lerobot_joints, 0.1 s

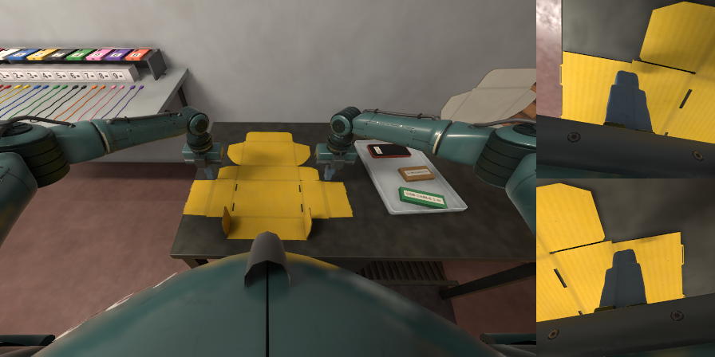R joints 79 32 -99 72 86 -74 42, 544 -202 42, -1 -1 -100, -2 -100 1, 0. L joints 79 30 -100 69 87 -73 40, 551 192 40, -1 0 -100, -2 -100 0, 0. Torso joints 349. Base. Head 0 50. Camera 107 0 543, 65 0 -76, 0 -100 0
{"right_j1.pos": 79.3, "right_j2.pos": 31.8, "right_j3.pos": -99.4, "right_j4.pos": 71.9, "right_j5.pos": 86.1, "right_j6.pos": -73.6, "right_j7.pos": 42.3, "right_grip.pos": 0, "left_j1.pos": 79.4, "left_j2.pos": 29.6, "left_j3.pos": -99.9, "left_j4.pos": 69.4, "left_j5.pos": 86.7, "left_j6.pos": -72.9, "left_j7.pos": 39.8, "left_grip.pos": 0, "t1.pos": 349.2, "forward.pos": 0.0, "left.pos": 0.0, "turn_left.pos": 0.0, "pan.pos": -0.1, "tilt.pos": 49.7}

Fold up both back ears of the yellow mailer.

{"right_j1.pos": 77.5, "right_j2.pos": 26.5, "right_j3.pos": -99.8, "right_j4.pos": 59.2, "right_j5.pos": 87.9, "right_j6.pos": -71.5, "right_j7.pos": 34.9, "right_grip.pos": 0, "left_j1.pos": 77.0, "left_j2.pos": 23.9, "left_j3.pos": -99.0, "left_j4.pos": 55.7, "left_j5.pos": 88.0, "left_j6.pos": -71.5, "left_j7.pos": 31.8, "left_grip.pos": 0, "t1.pos": 347.4, "forward.pos": 0.0, "left.pos": 0.1, "turn_left.pos": 0.0, "pan.pos": -0.1, "tilt.pos": 49.6}
